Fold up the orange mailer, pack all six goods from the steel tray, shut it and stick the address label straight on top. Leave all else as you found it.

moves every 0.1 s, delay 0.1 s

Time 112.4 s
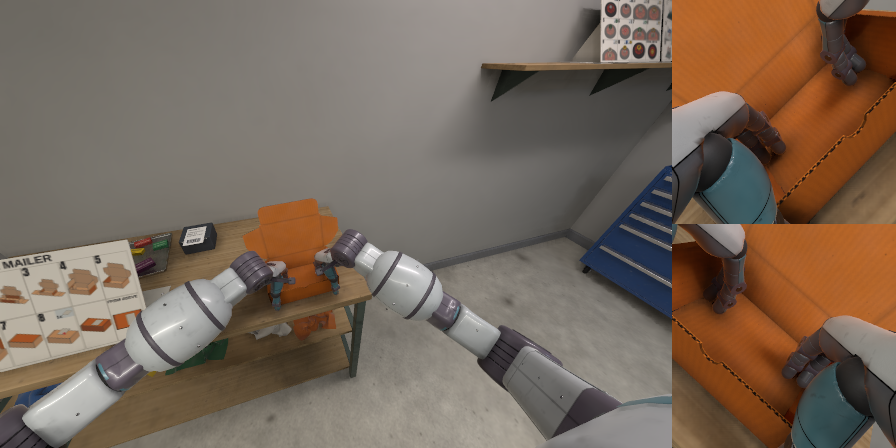C537 R496665384505600495448507585090t521503653i529613655m505614654e600632301 L454667373501600497502497400091t522498653i529386655m504387654e377620261 E485537

R510494504500495499500m498496500 L498509498t499499500m499502500
R510495504500496499500m499497500 L496505498497501501500i501501500
R509496504501497500500 L493503497496503502500m500502501
R509498504 L488500495496504502500
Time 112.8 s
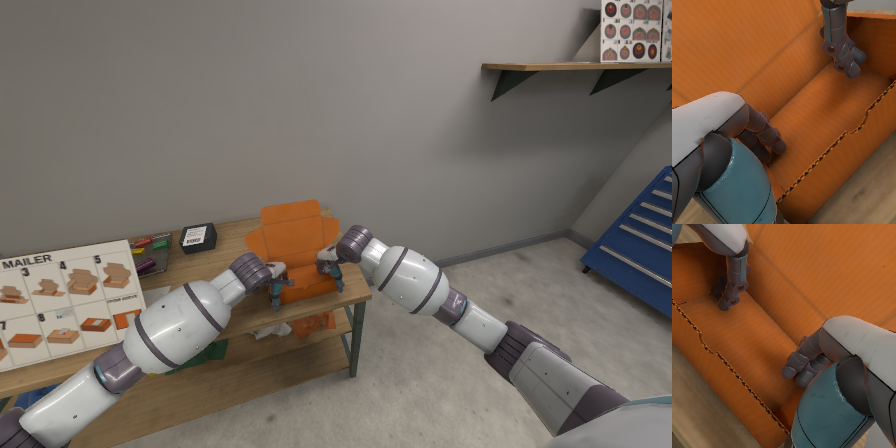C537 R499663384506600496440507580090t521503653i529613655m506615654e604630301 L454667372500600496498496400091t522498653i530385655m506386654e376619260 E485537

R509499504m497495500 L483500494497504503500i500503500
R509499504 L482500494497502502500i500501500m497504501
R510499504500503499500m495492500 L482501494498500501500m496506501
R512500504 L484501495i500499500m496508500
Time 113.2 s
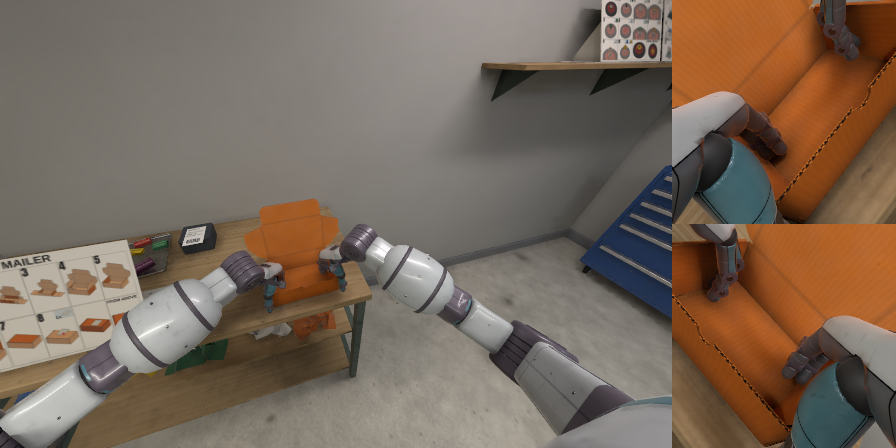C537 R501663385505600496439507579091t521503653i529613655m507616655e606629301 L449666370497600494492494401092t521497653i530388655m509382655e372616258 E485537

R512501503m495491500 L487502495m495509500
R513502503 L489502495
R513504504m494489499 L488503496m493511500
R511507504m493487499 L488504498m492513499
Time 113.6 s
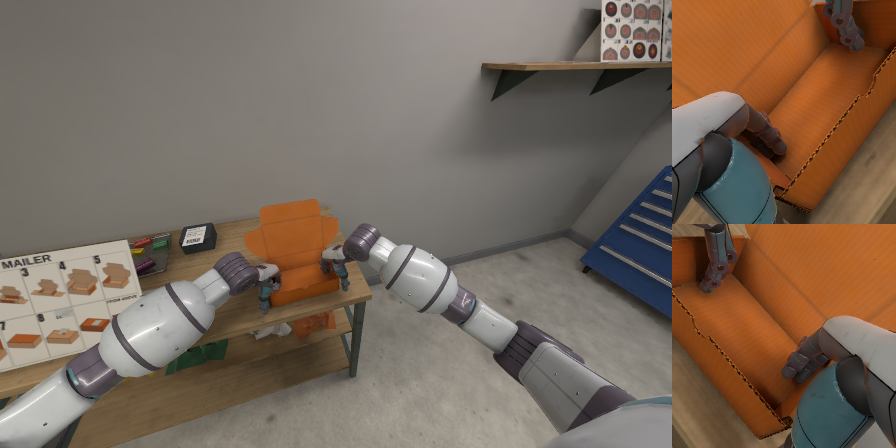C537 R503663385505600496438506578092t521503653i529613655m510619654e607628300 L447666368498600494489494401093t521497653i530387655m511380655e371615257 E485537

R510510503m493486499 L489505498m491515499
R510512503m492485500 L489506498m490516499
R511513503m492484500 Lm490518499
R511514503m492483500 L489506499m490519499
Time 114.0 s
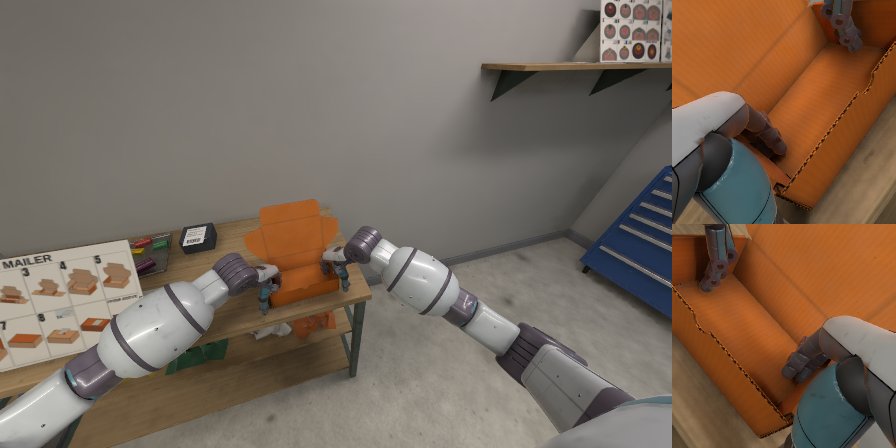C537 R503664385504600498437504578092t521503653i529613655m510618653e608629300 L447667369498600495488495401093t521497653i530387655m510380654e370616257 E485537

R508514503498507497500 L491506500498493502500m490520499
R502512502497510497500m491482501 L496505502498490502500m491521499
R496509501497512497500m491481501 L502504504499488501500m491522499e509506508
R492506500498513498500m492482501 L506503505499487501500m491522498
